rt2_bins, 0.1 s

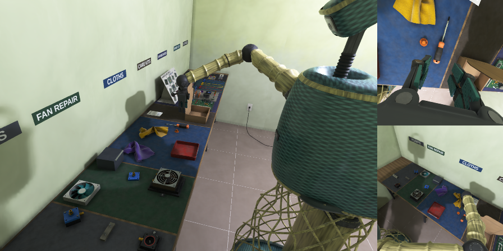R 726 -612 191, -1 -24 -97, -5 -97 24, 50. Base. Camera 461 847 858, 13 -87 -48, -98 -18 6

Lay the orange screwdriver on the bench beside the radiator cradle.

0 128 126 120 128 128 128 141 128 128 128
